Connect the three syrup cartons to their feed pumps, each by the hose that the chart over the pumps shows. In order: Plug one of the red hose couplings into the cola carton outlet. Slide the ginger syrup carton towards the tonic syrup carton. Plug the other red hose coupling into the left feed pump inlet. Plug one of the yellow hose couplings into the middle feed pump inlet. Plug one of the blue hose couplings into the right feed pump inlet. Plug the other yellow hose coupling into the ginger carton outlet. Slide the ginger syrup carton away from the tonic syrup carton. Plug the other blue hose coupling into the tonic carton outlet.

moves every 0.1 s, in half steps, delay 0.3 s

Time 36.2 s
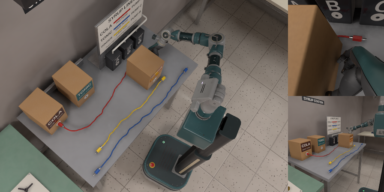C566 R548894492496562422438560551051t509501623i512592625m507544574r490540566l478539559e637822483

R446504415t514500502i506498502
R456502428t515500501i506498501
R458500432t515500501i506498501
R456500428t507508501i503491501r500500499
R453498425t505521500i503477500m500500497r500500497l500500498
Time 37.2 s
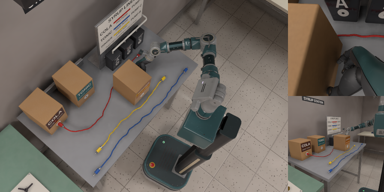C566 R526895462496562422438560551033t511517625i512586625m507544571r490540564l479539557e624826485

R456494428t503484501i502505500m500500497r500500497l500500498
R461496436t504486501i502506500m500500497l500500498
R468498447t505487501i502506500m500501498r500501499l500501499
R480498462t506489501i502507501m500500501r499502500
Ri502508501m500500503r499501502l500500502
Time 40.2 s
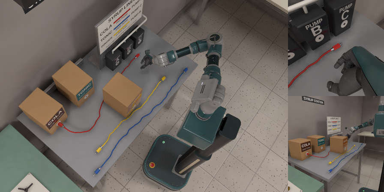C566 R532893486445582484511526596021t515521624i515572626m507544574r490540566l479539560e633823484

R511516531513532493500
R512516533513532493500
R512518535513534493500
R510520533511532491500
R507520527509526493500
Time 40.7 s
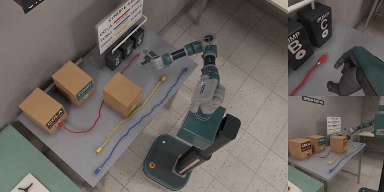C566 R535896495449585509539514591021t515521624i515572626m507544574r490540566l479539560e626826485

R506516519508520495500
R505508510
R502500502502504498500
hold
hold
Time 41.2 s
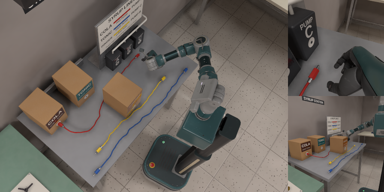C566 R538901505459586529562502579021t515521624i515572626m507544574r490540566l479539560e617831485

R483502508504500504500
R464506520507502507500
R456510523509502509500
R458510523509502509500
R460508522509502507500
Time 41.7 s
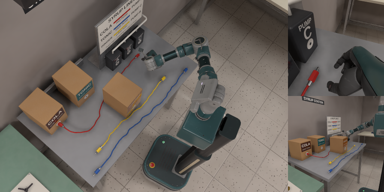C566 R537902506460586532563501577021t515521624i515572626m507544574r490540566l479539560e615832485

R462510520509502507500
R473516513507502505500
R485522508502500504500
R494524503
R502520498502500502500
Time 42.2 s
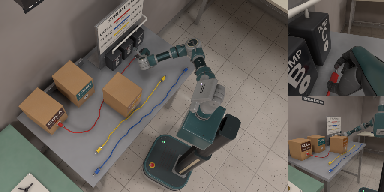C566 R525905513455580539565500576021t515521624i515572626m507544574r490540566l479539560e605837483

R511510487502502502500
R521502476500504500500
R534500464500506500500
R541498455500508500500
R543498453500508500500
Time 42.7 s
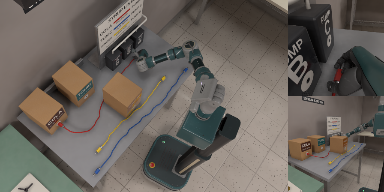C566 R523910514453578541566500575021t515521624i515572626m507544574r490540566l479539560e603840482

R543500453500508500500
R545500453500508500500
R545500453500508500500
R543500453500506500500e514498500
R543500455500506498500
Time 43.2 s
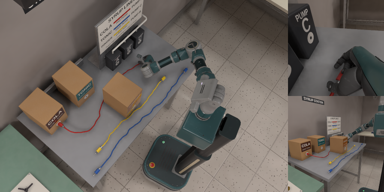C566 R534910503456578544570500571021t515521624i515572626m507544574r490540566l479539560e609840482

R543500453500508498500
R543500455500508500500e506500499
R536500462500506500500e500490504
R525500471500504500500e494486505
R514500484500504500500t499499500
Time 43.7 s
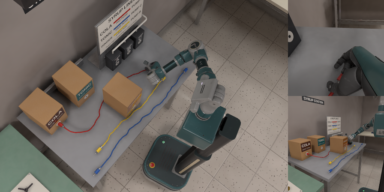C566 R546911491459579546575500566021t516521624i515572626m507544574r490540566l479539560e613840482

hold
hold
hold
R498480500e500486504
R499460506t498499500i500503499e503466510
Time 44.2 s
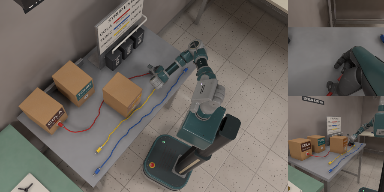C566 R552911485461579548578500563022t516521624i515572626m507544574r490540566l479539560e612839483

R518440516500504500500t499499500i500502500
R541430522500512500500t500499500
R555436522500522502500
R556450518500532502500t501500500
R543464511500538502500
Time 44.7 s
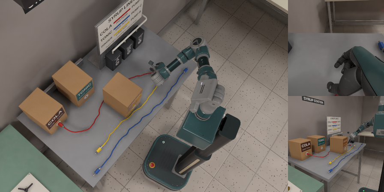C566 R555901488462579549579500561024t514520624i515574625m507544574r490540566l479539560e615833485

R531476505500538500500e498488502
R520486498500538500500e477474507
R513490494500538502500e465462508
R509492493500538502500e464468506
R507496491500540502500e466478504
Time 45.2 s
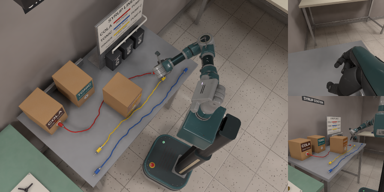C566 R567890492478579558594502534024t515520624i515574626m507544574r490540566l479539560e623827485

R503498492500540502500e468488502
R499500490500538502500e472490501
R497502488500538502500e468492500
R496504486500538502500e470490499
R494504487500538502500e464482498
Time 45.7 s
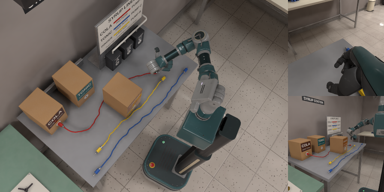C566 R570889491499578562600504498024t515520624i515574626m507544574r490540566l479539560e613820487

R493506487500538502500e464476498
R489506487500538502500e463484496
R489506487500538502500e475496497
R486508485500538502500
R486512485500536502500
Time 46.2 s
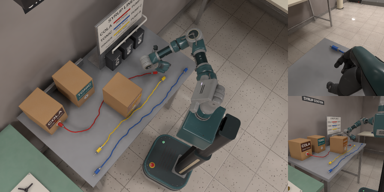C566 R569891488520578559592505462024t515520624i515574626m507544574r490540566l479539560e603816486

R482512486500536504500
R480512484502538502500
R478512484502538502500
R476514485502538502500
R472514483502538502500
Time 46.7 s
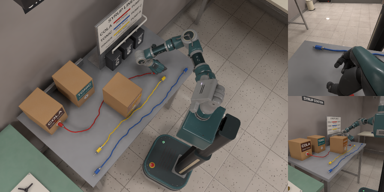C566 R565894485538578549573507432024t515520624i515574626m507544574r490540566l479539560e597817485

R470516483502538502500
R460518482502536502500
R452520481502534502500
R450518483500526502500
R457514489500516502500
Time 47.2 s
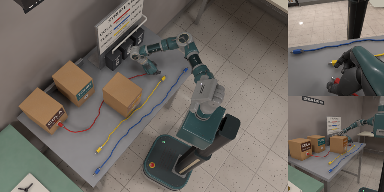C566 R558898480553578534544509411024t515520624i515574626m507544574r490540566l479539560e590822483

R475506493502508502500
hold
hold
hold
hold
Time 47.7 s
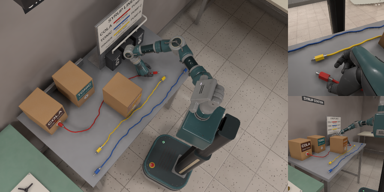C566 R547902477558578525527510404024t515520624i515574626m507544574r490540566l479539560e581827479

hold
R510512503500506500500i500498500
R519524506500514500500t501509498i501490498m500500499r500500499l500500499
R521530508500514500500t500502500i500497500m499500500r499500500l501500500
R517528506500512502500t500506499i500494499r500501500
R512524503t501517496i502483495m500500497r500501498l500501498
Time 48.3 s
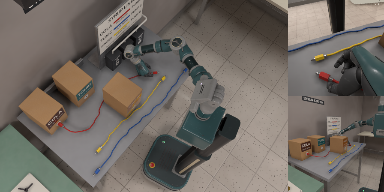C566 R548903477558578524526510404024t515520624i515574626m507544574r490540566l479539560e582827479

R508520499t500499501i500502501m500500501r500500501l500501500
R506512497500500500500i499508502m500500501r500500501l500500501
R504506498t498490502i498512502
Rt499496500i498510501
Rt500504500i499503502
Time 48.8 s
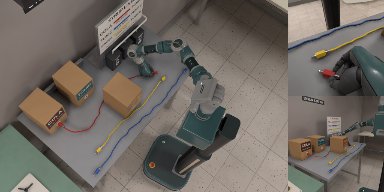C566 R552910479559578518517510402006t516531623i516561623m506544572r490541565l479540559e584831480

Rt500507500i499501502
Ri499500501
Rt500505500i500497501
Rt500505500
Rt500501500i499500500
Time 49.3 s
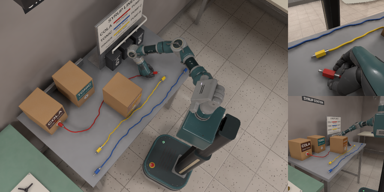C566 R552910479559579518517510402012t515527624i516563625m506544574r490541566l479539560e584831480

Rt501514496i501489496m500500499r500500498l500500498
Rt503526489i504477489m500500497r500500497
Rt504534484i506469484r500500497l501500497
Rt503532485m500500497r500500497
Rt504528488i499474487m500500497r500500497l501501497
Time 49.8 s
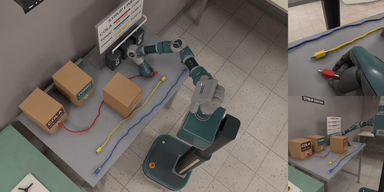C566 R552910479559579518517509402007t515530625i516561625m506544574r490541566l479539560e584831479

Rt505532486i504470485m500500497r500500497
R500502498m500500497r500500497l500500498
R500500498t506533485m500500497r500500497l500500498
R500486498i505471485m500500497l500500498
R500470500500496502500
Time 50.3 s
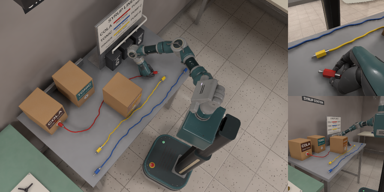C566 R552911479559578518517510402004t513532624i516559624m506544568r490540560l479540555e584831480

R497456506504484504500t506530487i504474487m500500497r500501498l500501498
R495454513506472503500t506522492i503481492
R492464515506466503500t505515496i501488496m500501498e488470499
R492476515508466503500t506516495i501486495r499501499l500501499
R492482515509464505500t505515496i500487496
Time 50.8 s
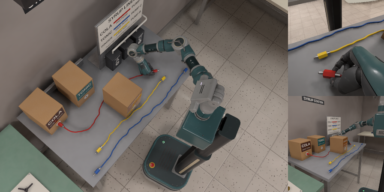C566 R552904481556579524525512404004t512532624i517559624m506544564r490541557l479541552e585826481

R492484515509464505500r499502499
R494484515507466505500
R491484511507466507500t502515495r500501500
R491484509507464507500
R491486507507464507500
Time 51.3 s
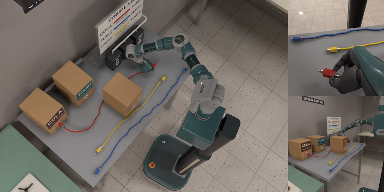C566 R549899486542579545551520417006t515532624i516560625m506545562r490542556l478542551e584821481

R490486505505464508500
R490488505505464508500
R488488503505466508500
R488490501505466508500t501515495i503486494
R486490502503464510500
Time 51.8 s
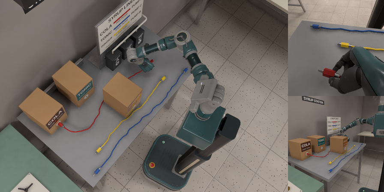C566 R545895490519578559574528439006t515532624i516560625m506545562r490543556l478542551e586816482

R488490499503464510500
R488490497503464510500
R483492496503464510500e517486504
R481494496501466508500e512486503
R481496494501466508500
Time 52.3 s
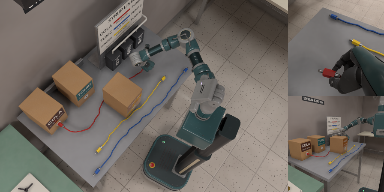C566 R540893491491576564587537468006t514531624i517559624m506545562r490543556l478542551e591813484

R481496492501464510500
R481498492499464510500
R477500490499464510500
R475500489499464510500
R472502487499464508500
